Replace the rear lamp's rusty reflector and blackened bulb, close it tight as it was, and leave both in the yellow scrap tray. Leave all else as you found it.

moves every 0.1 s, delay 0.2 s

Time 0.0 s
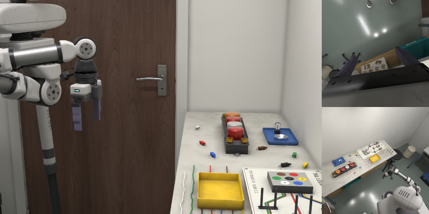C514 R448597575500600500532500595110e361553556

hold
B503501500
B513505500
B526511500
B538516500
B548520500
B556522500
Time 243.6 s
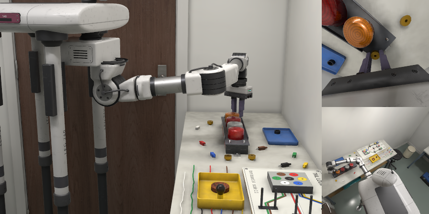C514 R584624703500600500430500571023e548572622

R501502500500504500500
R501502500500525500500e500504499
R501502500500548499500
R501502500500561499500
R501502500500563499500
R501502500500564499500
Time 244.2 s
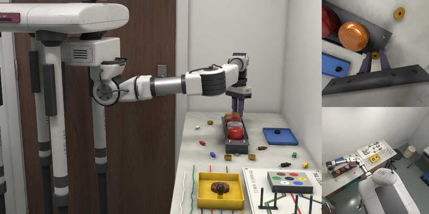C514 R585624702500600500456500590023e548573622

R501502501500564499500
R501502501500564498500
R501502501499564498500
R501502501500564499500
R501502502500564499500
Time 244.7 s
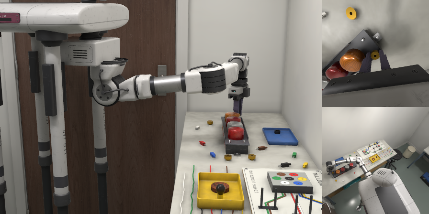C514 R584624702499600500552500586023e547570622

R502502502500564498500
R502502502500564498500
R502502502500564498500
R503502502500564498500
R503502502500564497500
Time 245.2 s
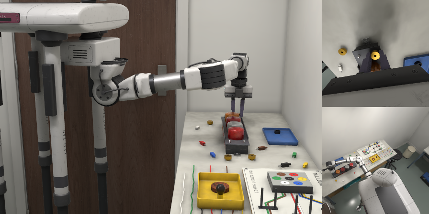C514 R584624702499600499598501480023e547567622

R503501502500565497500
R504501501500565497500
R504501501500564498500
R504501501499564498500
R504501501499564498500
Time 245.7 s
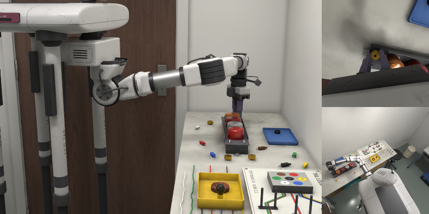C514 R584624702499600500525501403023e546563622

R504501500499564498500
R504501500499564498500
R504501500499564498500
R504501500499560498510
R504501499500540498507
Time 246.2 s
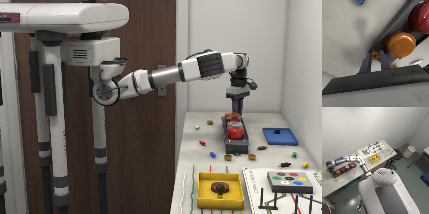C514 R584624703499600501424499434023e545558623

R503501499500518498500
hold
hold
hold
hold
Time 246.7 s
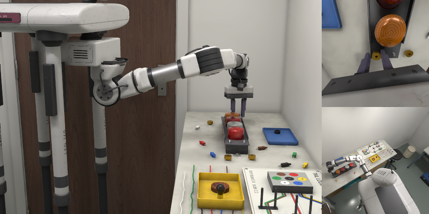C514 R585625702500600500401500487030e544555623

hold
hold
R500500500499475501500
R500500500499450501500
R500500501500438501500
R500500500500438501500
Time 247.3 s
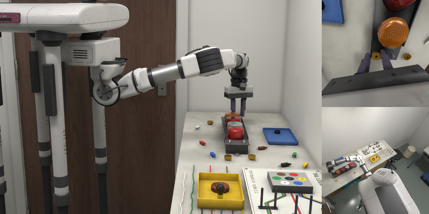C514 R585624702500600500406500465030e544555624

R500500500500437501500
R499500500500437501500
R500500500500437501500
R499500500500437501500
R500500500500437501500
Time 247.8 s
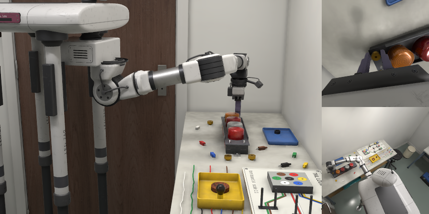C514 R585624702500600500478500402030e546561623

R500500500500437501500
R500500500500437501500
R500500501500437500500
R499500501500437501500
R499500500500437501500
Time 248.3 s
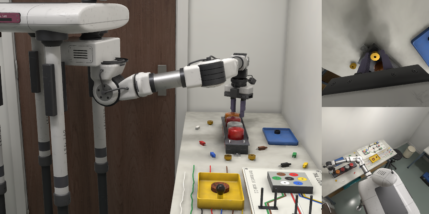C514 R585624702499600500585500447030e547565622

R500500500500437501500e501511498
R500500500500437501500
R499501500499437501500
R500499500500437501500
R500500500500437501500
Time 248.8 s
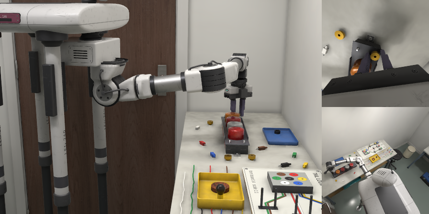C514 R584624702500600500585501552030e547569622

R500500500500437501500
R500500500500437501500
R500500500500437501500
R500500500500437501500
R499500500500441501470
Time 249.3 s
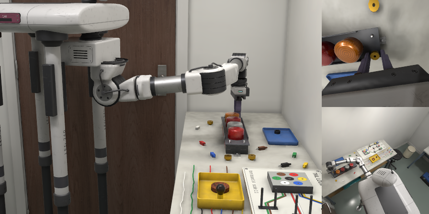C514 R584624703500600500490500600030e547571622

R499500500500462501500
R500500500500489500500
R500500501500522499500
R500500501500547499500
R500500501500560499500
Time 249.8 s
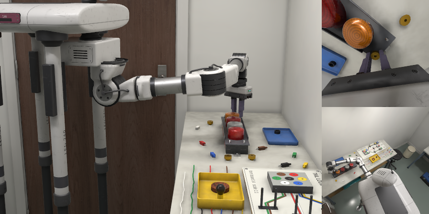C514 R584624702500600500434500575023e548573622

R500500501500564499500
R500500501500564499500
R500500501500563498500e500498501
R500500501499563498500
R500500501500563499500
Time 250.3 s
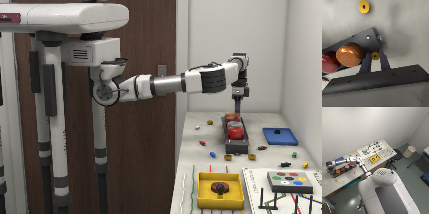C514 R584624702499600500533500594023e547570622

R500500501500563499500
R500500501500563499500
R500500501500563498500
R500500501500563498500
R500500501500563498500
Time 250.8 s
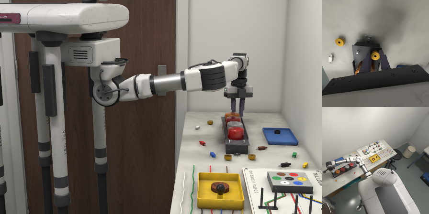C514 R584624702499600499599501512023e547568622

R500500501500563498500
R501500501500563498500
R501500501500563498500
R501499501500564498500
R501499501500564498500
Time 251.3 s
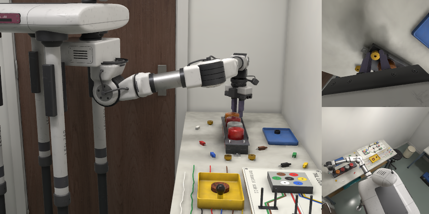C514 R584624702498600500555501416023e546565622

R501499501499563498500
R501499501499563498500
R501499501499563498500
R501499501500563498500
R501499501500563499500
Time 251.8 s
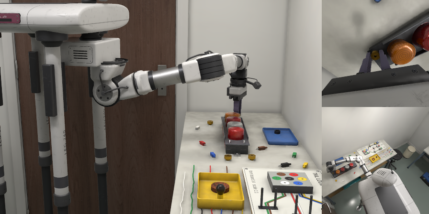C514 R584624702499600500458500409023e545560623

R501499501500559499510
R501499501500539499507
R501499500500516499500
R501499500500503499500
hold
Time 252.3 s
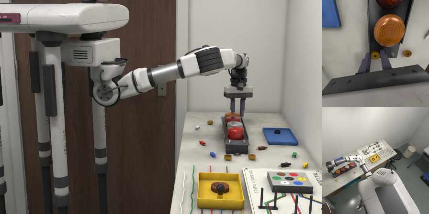C514 R584624703499600500401499487033e544555624

hold
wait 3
R500500500500475500500
R500500500500451501500
R500501500500438501500
R499501500500437501500
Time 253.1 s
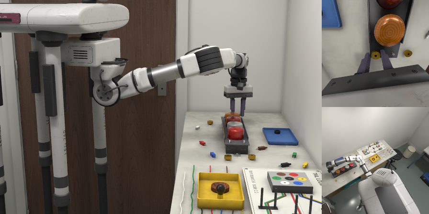C514 R584624703500600500403500477030e544555624

R500500500500437501500
R499500500499437501500
R500500500500437500500
R500501500500437501500
R500501500500437501500
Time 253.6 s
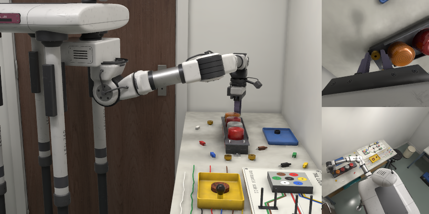C514 R584624702499600500466500406030e546561623

R500500501500437501500
R499500500500437501500
R500500500500437500500
R500500500500437500500e502510499
R500500500500437501500
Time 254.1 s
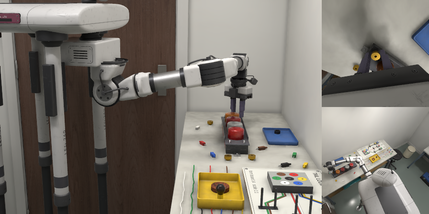C514 R584624703499600500577500437030e547565622

R500500500500437501500
R500501500500437501500
R500500500499437501500
R500500500499437501500
R500500500500437501500
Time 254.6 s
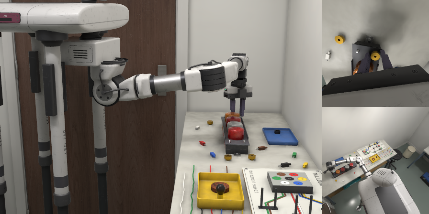C514 R584624703500600500591500542030e547569622

R500500500500437501500
R500500500500437501500
R500500501500437501500
R500500500500437501500
R500500500500441501470
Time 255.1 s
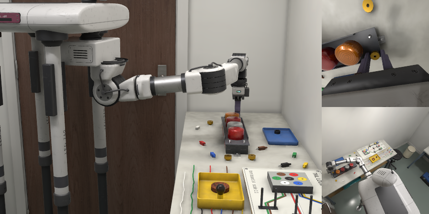C514 R584624703500600500502500600030e547571622

R500500500500462501500
R500500500500489500500
R500500500500522499500e500503499
R499500500500547499500
R499500500500560499500
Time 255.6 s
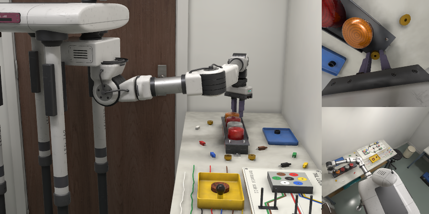C514 R584624702500600500432500574024e548572622

R499500500500564499500
R499500501500564499500
R499500501500564499500
R499500501500564499500
R499500501500563499500
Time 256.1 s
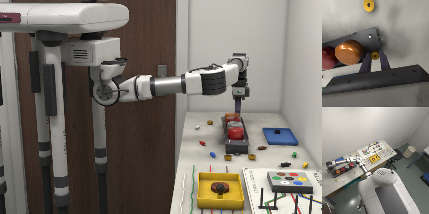C514 R584624702500600500523500597023e547572622

R499500501500563499500
R499500502500564499500
R500500502500564499500
R500500502500564499500
R500500502500563498500
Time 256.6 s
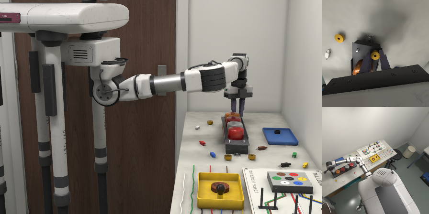C514 R584624702499600500598501522023e547569622

R501500502500563498500
R501500502500564498500
R501500502500564498500
R501500501500564498500
R501500501500564498500
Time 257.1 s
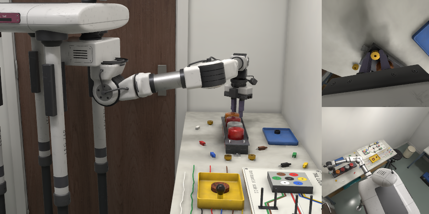C514 R584624702499600500571501430023e547566622

R502500501499564498500
R502500501499564498500
R502500501499564498500
R502500500499563498500
R502500500500563498500
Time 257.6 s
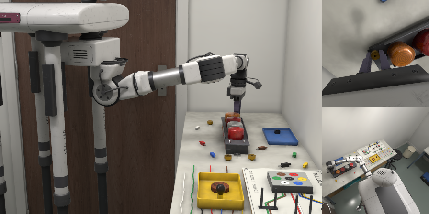C514 R584624702499600501457500409023e546561622

R501500500500560498510
R501499500500540499507
R501499500500517499500
hold
hold
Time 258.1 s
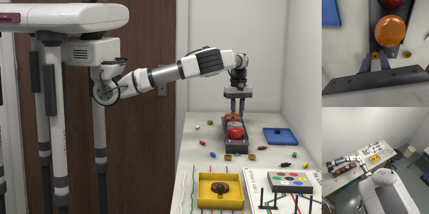C514 R584625703499600500401499486023e545556624

hold
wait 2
R500500500500475501500
R500501500500450501500
R500501500500438501500
R500500500499437500500
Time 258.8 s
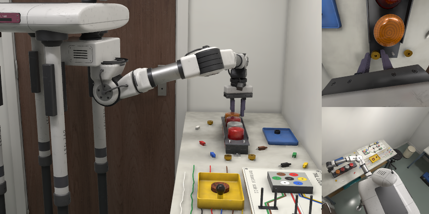C514 R584624703500600500403500478030e545556623

R500500500499437501500
R500500500500437501500
R500501500500437501500
R500501500500437501500
R500500501500437501500
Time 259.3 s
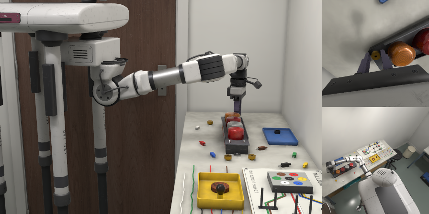C514 R584624703499600500476500403030e546561623

R499500500500437501500
R500500499500437501500
R500500500500437501500
R500500501500437501500e502510501
R500500500500437501500
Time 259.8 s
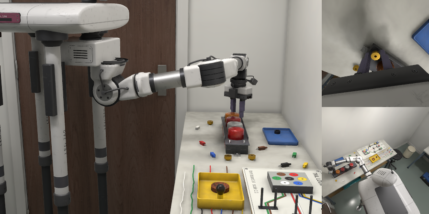C514 R584624702499600500577500436030e547565622

R500500500500437501500
R500501500500437501500
R500500500500437501500
R500500500500437501500
R500500500500437501500
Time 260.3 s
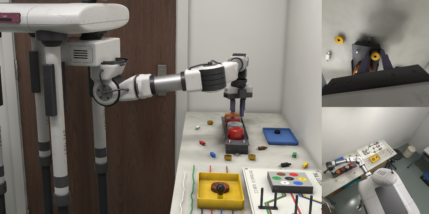C514 R584624703500600500591501541030e547569622

R500500500500437501500
R500500500500437501500
R500500500500437501500
R500500500500437501500
R500500500500441501470
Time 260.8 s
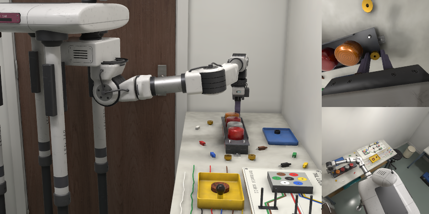C514 R584624703500600500503500600030e547571622

R499500500500462500500
R500500500500489500500
R500500500500522500500
R500501500500548500500e500501500
R500501501500561499500
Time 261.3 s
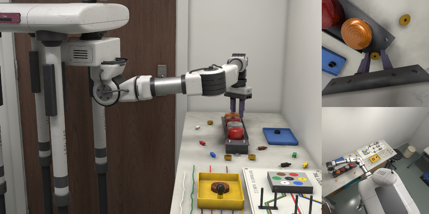C514 R584624702500600500433500574028e548573622

R500501501500563499500
R500501501500563499500
R500501501500563499500
R500501501500563499500
R500501501500563498500
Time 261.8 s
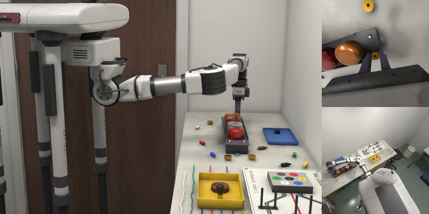C514 R584624702499600500525500597023e547572622

R500501501500563499500
R500501501500563499500
R500500501500563499500
R500500501500563499500
R500500501500563498500
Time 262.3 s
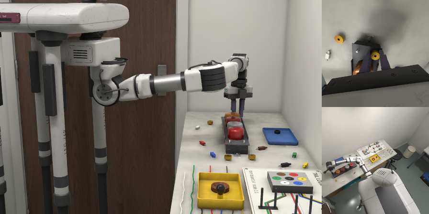C514 R584624702499600500598501521023e547569622

R500500501500563498500
R501500501500563498500
R501500501500563498500
R501500501500563498500
R501500501500563498500
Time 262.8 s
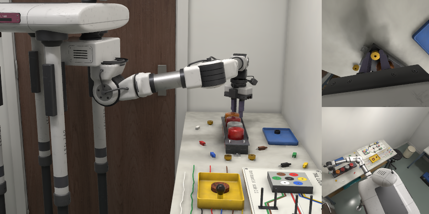C514 R584625702499600500562501421023e547565622

R501500501499563498500
R501500501499563499500e498492502
R501500501500563499500
R501500501500563499500
R501500500500563498500
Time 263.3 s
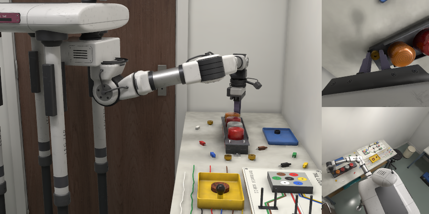C514 R584625702499600500456500410023e546561622

R501500500500559498510
R501500500500539499507
R501500500500517500500
hold
hold
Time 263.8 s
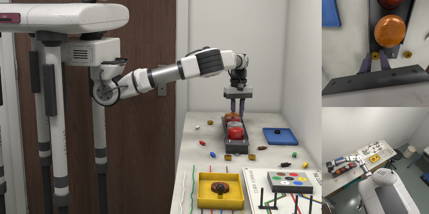C514 R584625702500600500401500487023e545556623

hold
hold
hold
R500500500500475500500
R500500500500450500500
R500500500499438501500
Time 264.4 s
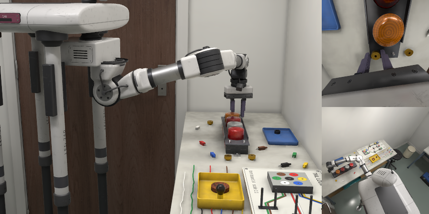C514 R584625702500600500401500488030e545556623

R500500500499437501500
R499500501500437501500
R500500500500437501500
R500500500500437501500
R500500500500437501500
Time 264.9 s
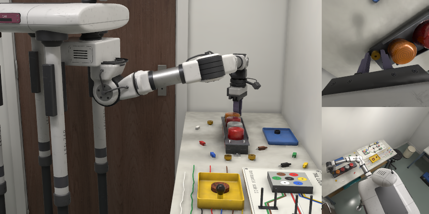C514 R584625703500600500464500407030e546561623

R500500500500437501500e502512498
R500500500500437501500
R500501500500437500500
R500500500500437500500
R500500500500437501500
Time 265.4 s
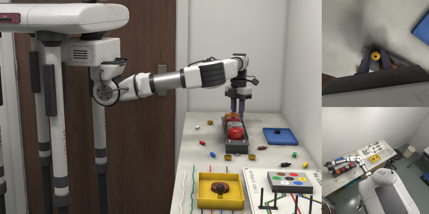C514 R584624703500600500568500427030e547566622

R500500500499437501500
R500500501500437501500
R499500501500437501500
R500500500500437501500
R500500500499437501500
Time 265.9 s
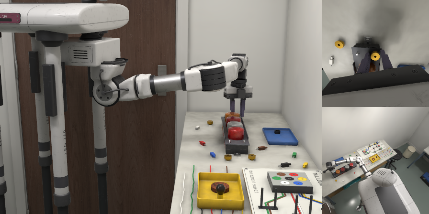C514 R584624703500600500596500529030e547569622

R500500500500437501500
R500500500500437501500
R500500499500437501500
R500500500500437501500
R500500500500437501500
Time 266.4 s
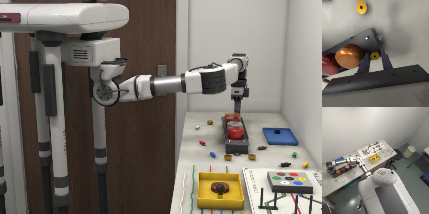C514 R584624702500600500516500599030e547571622

R500500500500441501490
R500500500500462500500
R500500500500489500500
R500500500500522499500e501502502
R499500501500547499494
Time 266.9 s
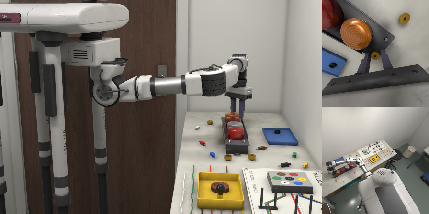C514 R584624702500600500433500575025e548573622

R499500501500560499500
R499500501500563499500
R499500501500564499500
R499500501500564499500
R499500501501563499500
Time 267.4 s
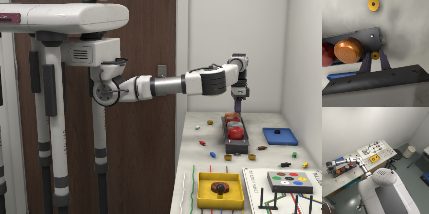C514 R584624702501600500514500599024e547572622

R499500501501563499500
R500500501501563499500
R500500501501563499500
R500499502500563499500
R500499502500564499500
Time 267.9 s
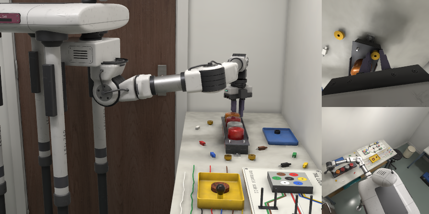C514 R584625702500600500595500531024e547570622

R500499502501564498500
R500499501501563498500
R501499501500563498500
R501499501500564498500
R501499501500564498500
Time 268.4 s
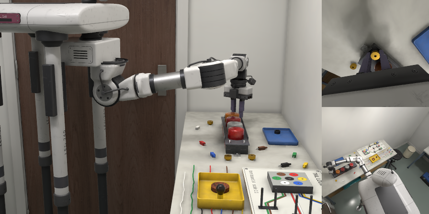C514 R584625702499600500577500436024e547566622

R501499501500563498500
R501499501500563499500
R500498501500563499500
R500498501500564499500
R500499501500564499500e498492501
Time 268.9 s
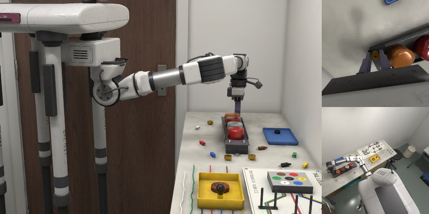C514 R584625702500600500466500406024e546562622

R500499501501564499500
R501499501500560499500
R501499500500539499500
R501499501500516500500
hold
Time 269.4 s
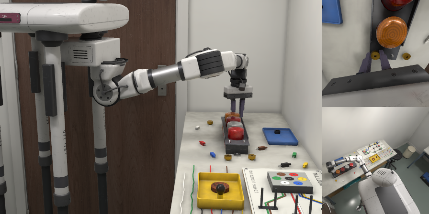C514 R584625703500600500401500484024e545557623

hold
R501499500500500499510
hold
hold
hold
